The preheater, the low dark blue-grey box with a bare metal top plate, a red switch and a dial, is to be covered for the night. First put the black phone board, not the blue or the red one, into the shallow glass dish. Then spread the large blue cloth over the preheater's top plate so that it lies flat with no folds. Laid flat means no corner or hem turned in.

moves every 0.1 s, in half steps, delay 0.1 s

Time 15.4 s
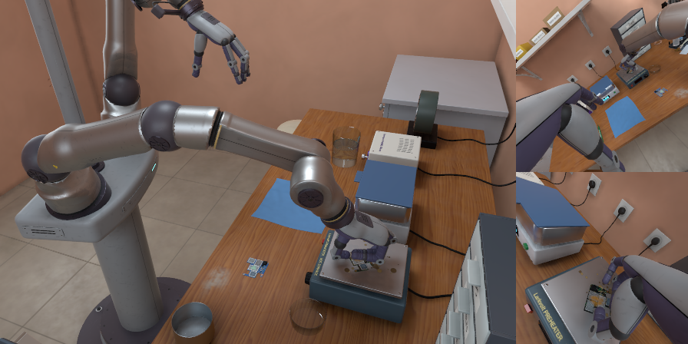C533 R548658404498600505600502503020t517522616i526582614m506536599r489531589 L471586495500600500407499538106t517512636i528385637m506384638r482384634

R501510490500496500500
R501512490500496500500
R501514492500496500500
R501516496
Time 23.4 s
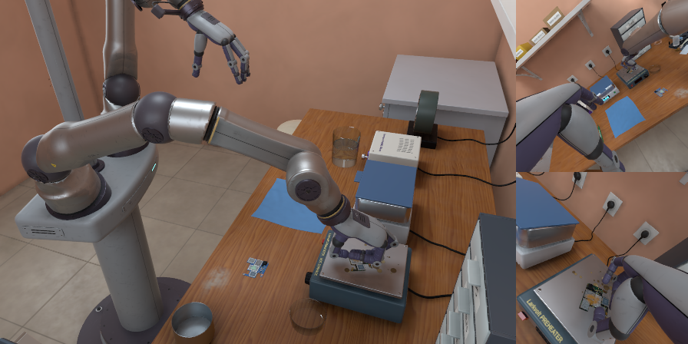C533 R547656403499600505599502489021t518521616i526582614m506536599r489531589 L471586495499600500407499538106t517512636i528385637m506384638r482384634

R503512497501500503500
R503520497
R503524499
R500522500
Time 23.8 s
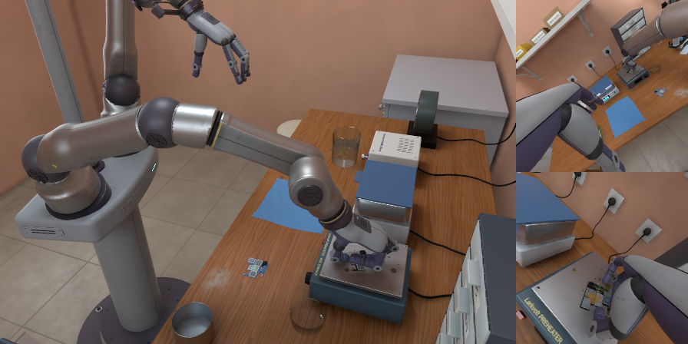C533 R547659402498600506599503489021t518522616i526582614m506536599r489531589 L471586495500600500407499538106t517512636i528385637m505384638r482384634

R500520500
R499522502
R499520502
R497518501
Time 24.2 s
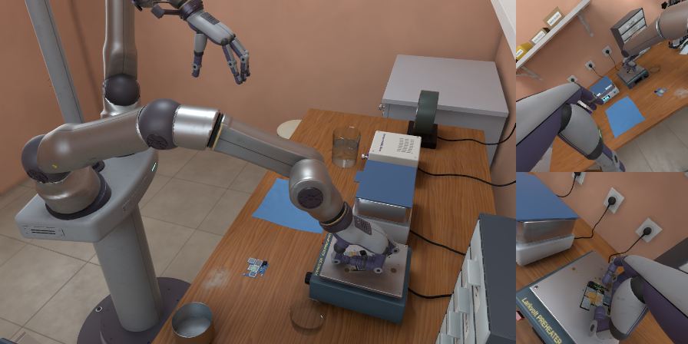C533 R548660402498600505599503489020t517522616i526582614m505536599r489531589 L471586495500600500407499538106t517512636i528385637m505384638r482384634

Rt500498501
hold
hold
hold
hold
Rt500497502
hold
hold
hold
hold
Rt500496502
hold
hold
Rt500496501
hold
hold
hold
hold
hold
hold
hold
hold
hold
hold
Rt501496501
hold
hold
hold
hold
hold
hold
hold
hold
hold
hold
Rt500495500
hold
hold
hold
Rt501496500
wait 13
Rt501497500
hold
hold
hold
hold
R497518501499500502500
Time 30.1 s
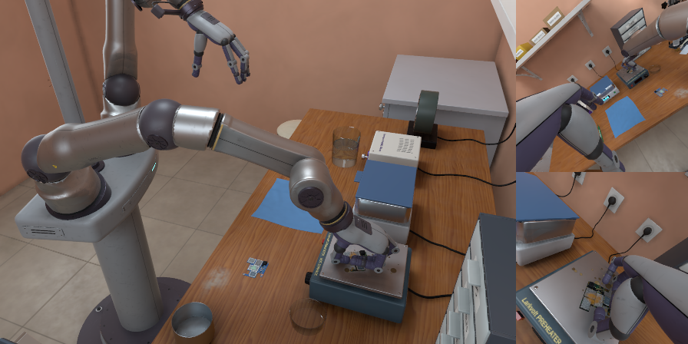C533 R548659402498600505599503489021t517521616i526582614m505536599r489531589 L471586495500600500407499538106t517512636i528385637m505384638r482384634

R497518501499500504500
R497518503501500504500
R497516503
hold
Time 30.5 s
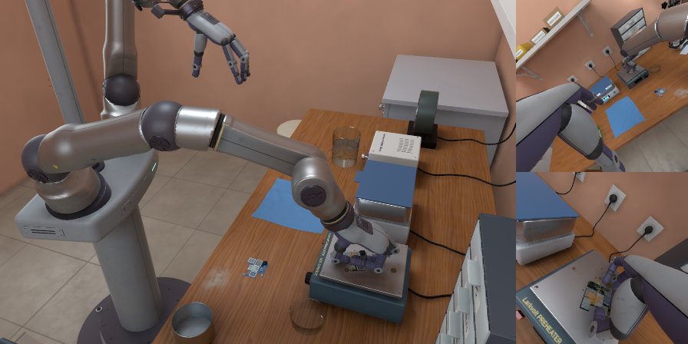C533 R548660402495600505599505489021t517521616i526582614m506536599r489531589 L471586495500600500407499538106t517512636i528385637m506384638r482384634

hold
hold
hold
hold
hold
hold
Rt501497500
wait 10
Rt501498500
hold
hold
hold
hold
hold
hold
hold
hold
hold
Rt500498500
hold
hold
hold
hold
Ri500501499
hold
hold
Ri500500501
hold
hold
hold
Ri500499500
hold
Rt500497501
hold
hold
R498516499499498502500
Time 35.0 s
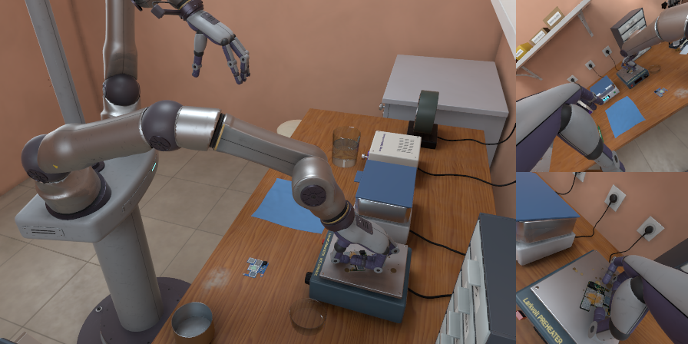C533 R548660402495600505599505489021t517521616i526581614m505536599r489531589 L471586495500600500407499538106t517512636i528385637m505384638r482384634

R498516499501498504500
Rt500498500
Ri500501500
R497514501
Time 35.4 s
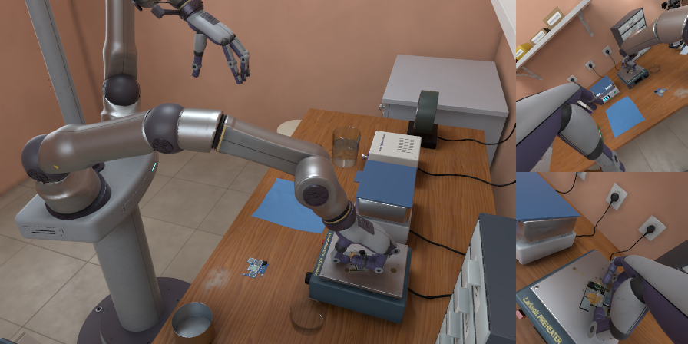C533 R548660402494600505599507490021t517521616i526581614m506536599r489531589 L471586495500600500407499538106t517512636i528385637m505384638r482384634

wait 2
Rt500502499i500497501
R497514501500500500500t500504498i500495500
Rt500504498
R497514501500500500500t500504498i500496501
R498512499t500499500i500496501
Rt500499501
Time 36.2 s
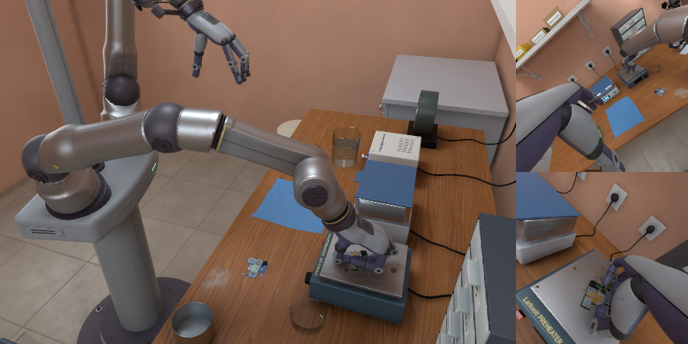C533 R548660402495600505599506490013t517526614i525575613m506536599r489531589 L471586495500600500407499538106t517512636i528385637m505384638r482384634

Rt500502500i500501501m500500499r500500499
R496512501t500504499i500499500m500498496r500499496
Rm500498495r500498495
Rt500504499i500498500m500498495r500499495
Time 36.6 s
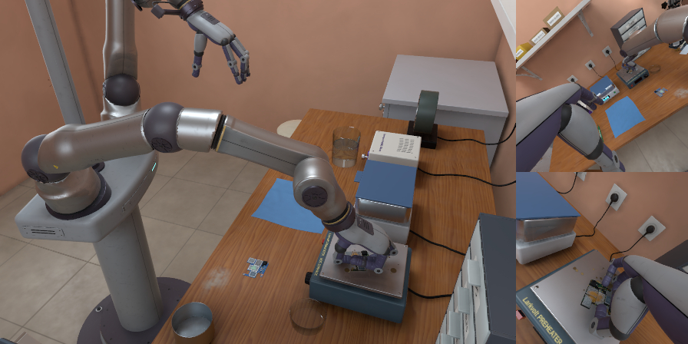C533 R548660402495600505599506490012t517526614i525575613m506535595r489530585 L471586495500600500407499538106t517512636i528385637m505384638r482384634

R496508501t501506498i500496499m500498495r500499495
R496504501m500498495r500499495
Rm500498495r500499495
Ri500495498m500499495r500499495
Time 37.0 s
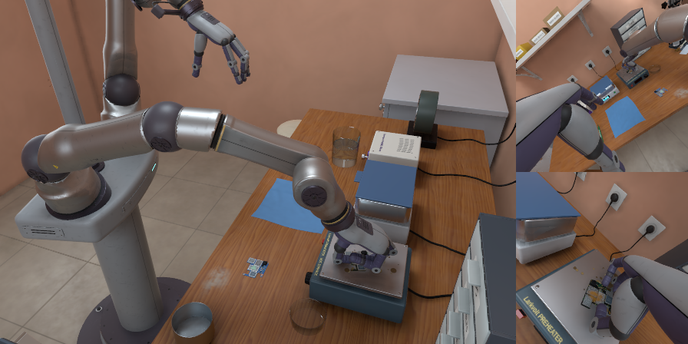C533 R547660402495600505599506490010t517527614i525576613m505532589r489529579 L471586495499600500407499538106t517512636i528385637m505384638r482384634

R500502500m500499495r500499495
R498498499m500499495r500499495
R496486501m500499495r500500495
R490472499498502499500
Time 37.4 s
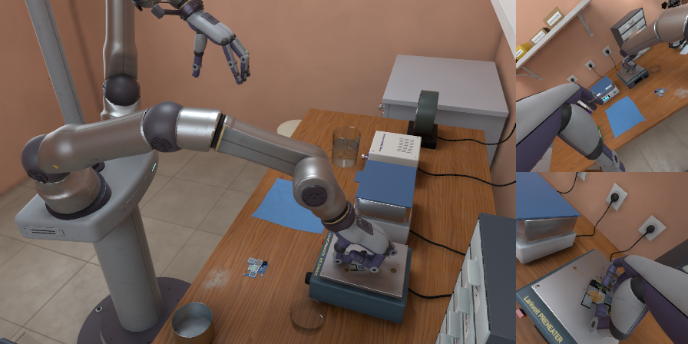C533 R547659402494600505599506490010t517527614i525576613m506531582r489528572 L471586495499600500407499538106t517512636i528385637m505384638r482384634

R476456490491504501500i500494498m500500497
R461446477486506504500
R452446467482510505500
R449454462475512505500m500501499
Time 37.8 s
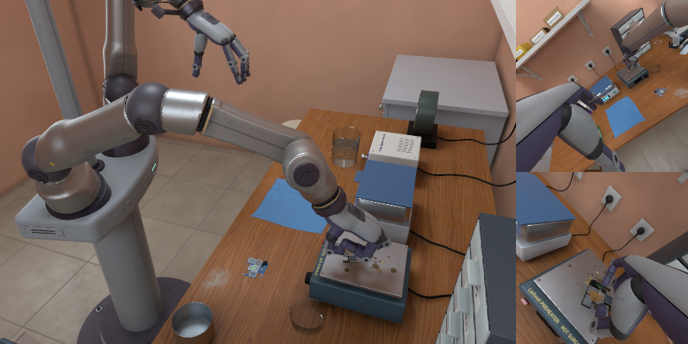C533 R539649397492600496599507484010t517527614i525576614m506531580r489528571 L471586495499600500407499538106t517512636i528385637m506384638r482384634

R450472460470514507500
R452494459470514507500
R454512460470514507500
R456518460468516506500
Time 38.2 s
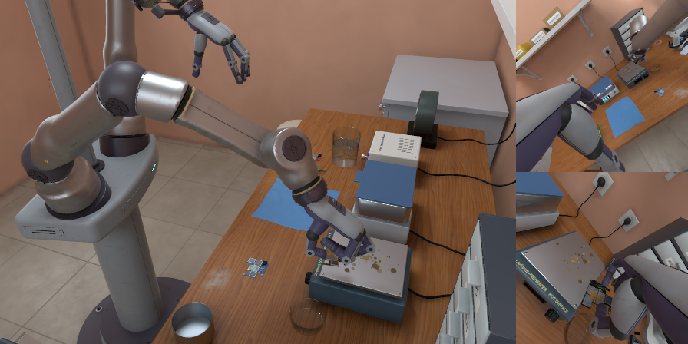C533 R528646388486596476596508473010t517527614i525576614m505532579r489528571 L471586495499600500407499538106t517512636i528385637m506384638r482384634

R459524463468514506500
R462528462468514506500
R473540466471514505500
R482552471473512506500
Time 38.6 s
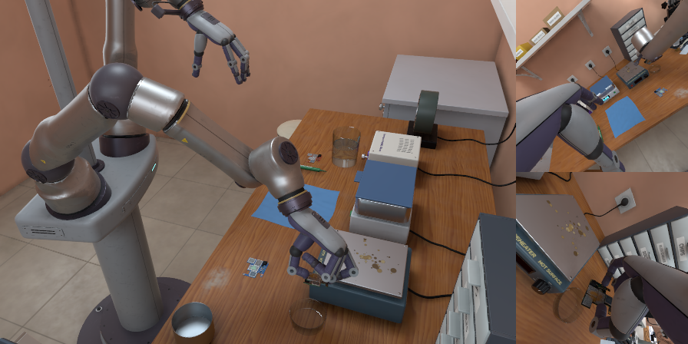C533 R520653380478587457592505461010t517527614i525576614m505532579r489528571 L471586495499600500407499538106t517512636i528385637m506384638r482384634

R489554477477510505500
R495546484482508503500
R499526491491504501500
hold
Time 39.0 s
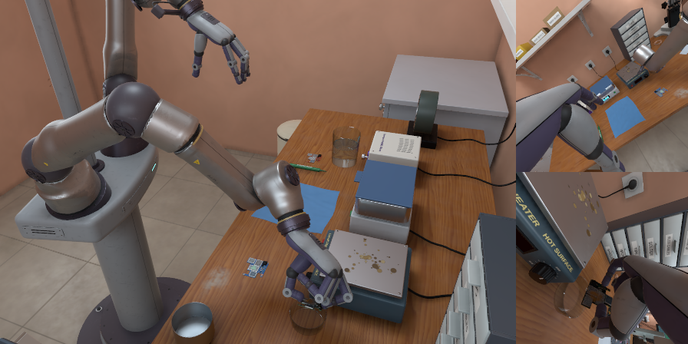C533 R518662376473581448590502456010t517527614i525576614m506532579r489528571 L471586495500600500407499538106t517512636i528385637m505384638r482384634

hold
R499502502
R494512504
R492526506
R494532504
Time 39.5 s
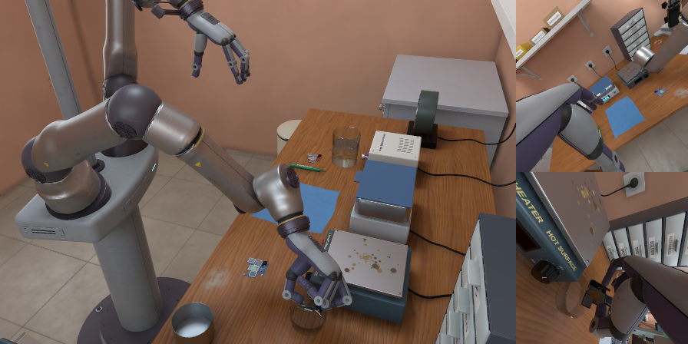C533 R517663376473581448590502456010t517527614i525576614m505532579r489528571 L471586495500600500407499538106t517512636i528385637m506384638r482384634

R497528503
R499522502
R500516500
R500508500
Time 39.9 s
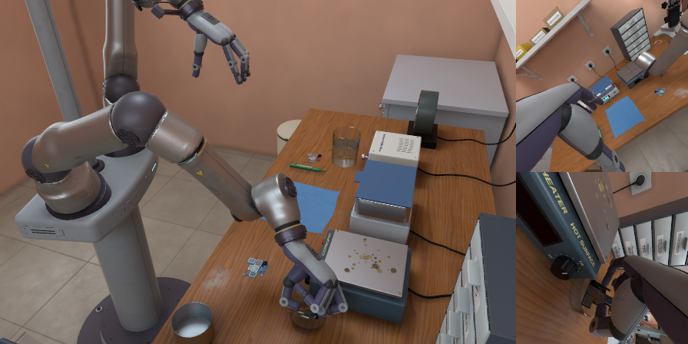C533 R517669377473581448590502456010t517527614i525576614m506532579r489528571 L471586495500600500407499538106t517512636i528385637m506384638r482384634

R500502500
hold
hold
Rt501503499i500497498
Rt501500500i500499500
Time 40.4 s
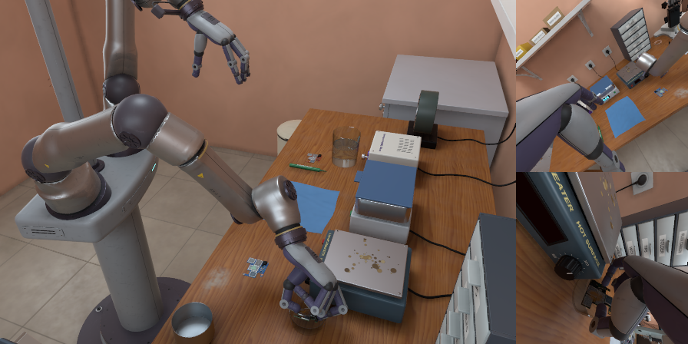C533 R517670377473581448590502456010t517527614i525576614m505532579r489528571 L471586495499600500407499538106t517512636i528385637m505384638r482384634

Rt500499500i500501500
Rt499498501i500502500
Ri500503500
Rt500497502i500504500m500501509r500500508
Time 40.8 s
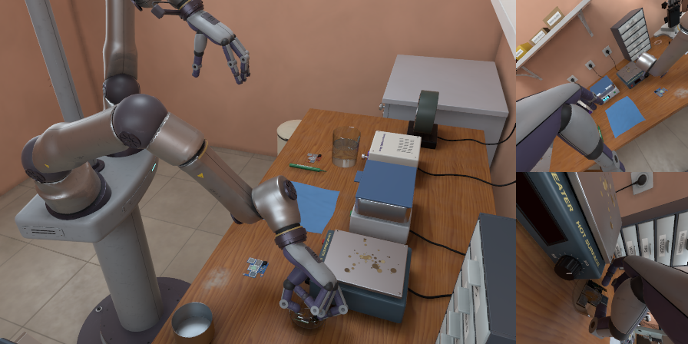C533 R517670377473581448590502456012t517525614i525577614m505532579r489528571 L471586495499600500407499538106t517512636i528385637m506384638r482384634

Rm500502510r500501510
Rm500503510r500502510
Rt500499500m500503509r500502509
Rm500502508
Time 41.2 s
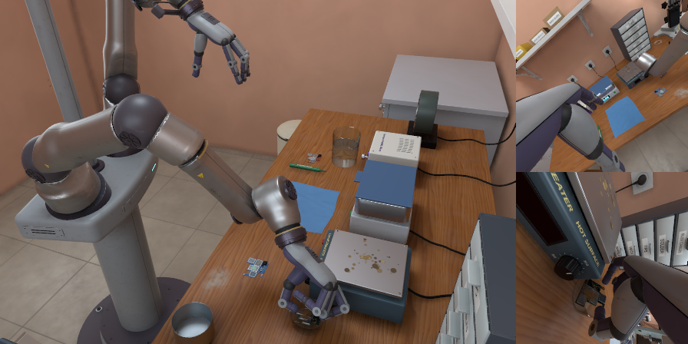C533 R517670377473581448590502456018t517523616i526580614m506534590r489529582 L471586495499600500407499538106t517512636i528385637m506384638r482384634

R500498500
R500496500m500500502
R499486502m500500501r500500501
R495472503m500500501
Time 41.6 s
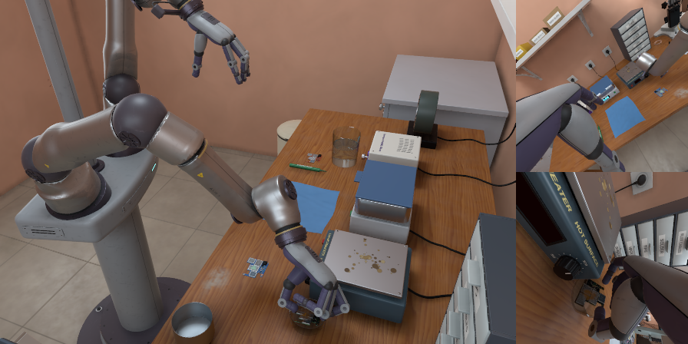C533 R517669377473581448590502456019t517523616i526580614m505536597r489530586 L471586495499600500407499538106t517512636i528385637m506384638r482384634

R487454506503500499500m500501502r500500501
R475442511508500496500r500501501
R463436515515500492500
R456432519518502491500
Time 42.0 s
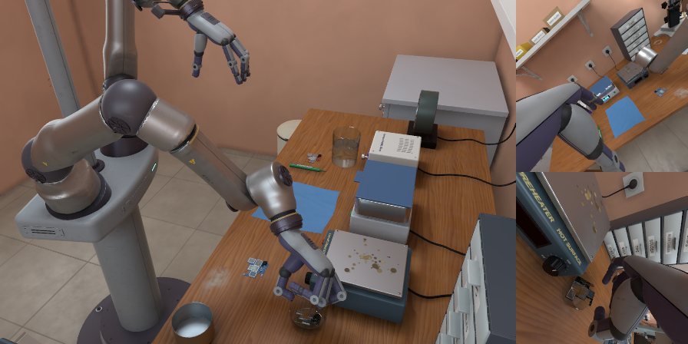C533 R513659379475583451590501456019t517523616i526580614m506537598r489531588 L471586495499600500407499538106t517512636i528385637m506384638r482384634

R460438519518502491500
R468450515515502492500
R478470510509500497500
R490488505504500499500
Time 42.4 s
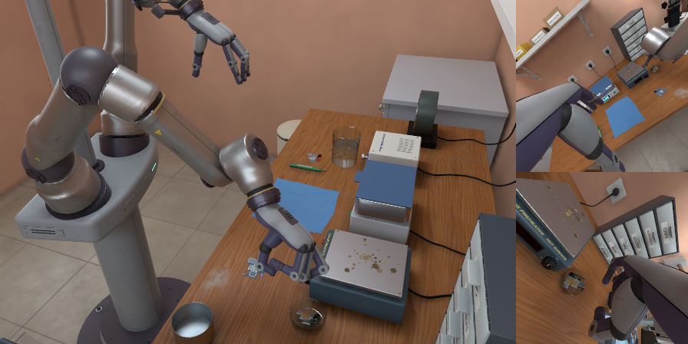C533 R505647383480590461589501455019t517523616i526580614m505537598r489531588 L471586495499600500407499538106t517512636i528385637m505384638r482384634

hold
hold
Ri500500501
Rt501498504i500504508m500502505r500500502
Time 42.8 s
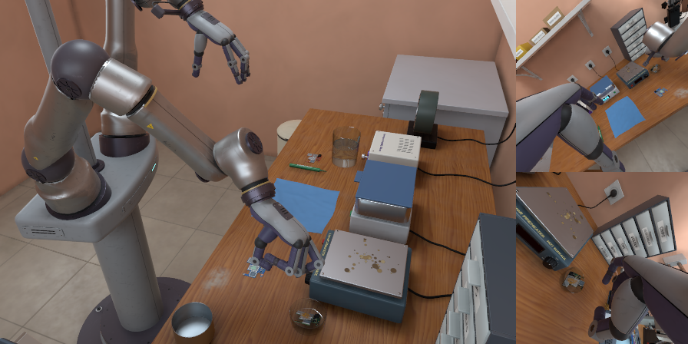C533 R505646383480590462589501455019t517523616i526580614m506537598r489531588 L471586495499600500407499538106t517512636i528385637m506384638r482384634

Rt504490515i501515520m500511516r500506514
Rt500478519i502531520m500538533r498527536
Rt498471514i502528512m500569533r496559543
Rt498478505i501513504m500562520r494568529
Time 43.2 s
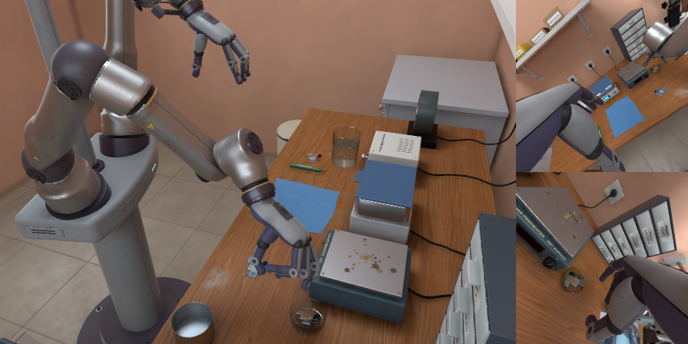C533 R505646383480590462589501455076t518500636i528610637m505576634r487560625 L471586495500600500407499538106t517512636i528385637m505384638r482384634

Rr496549510
Rt499495499i500502500m500515499r498523500
Rr499514498
hold
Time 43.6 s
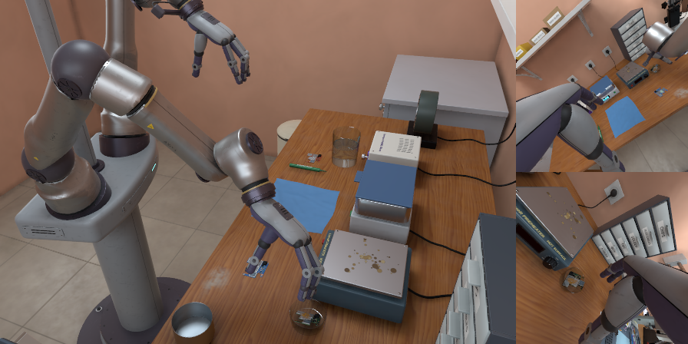C533 R505646383480590462589501455105t517488636i528614637m506615638r483611635 L471586495499600500407499538106t517512636i528385637m505384638r482384634

R501498503t500503501i500496501m500498500r500500499 L503502499t500498501i500503501m500503500r500503500
R504488514503498499500t500509501i499490501m500492500r501491499 L517518499500502500500t500492501i499508501m500508500r501508500
R507476530507496498500t500514501i499487500m500488500r501489500 L536536499500506500500t500489501i499511501m500512500r501512500
R512472548509494497500t500513500i499490500m500489500r501489500 L553552499500508500500t500487500i499511500m500512500r501512500
